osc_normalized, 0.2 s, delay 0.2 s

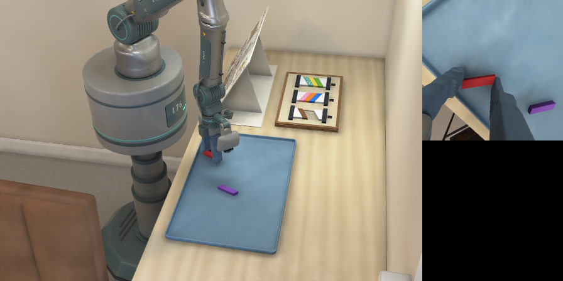R 357 -120 805, 8 -7 -99, 78 -62 10, 55. Base. Camera 958 -1368 1992, -35 70 -63, 91 41 -5

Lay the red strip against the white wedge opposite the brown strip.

[0.117, 0.103, 0.062, 0.066, 0.086, 0.248, -0.19, 0.000, 0.000, 0.000]
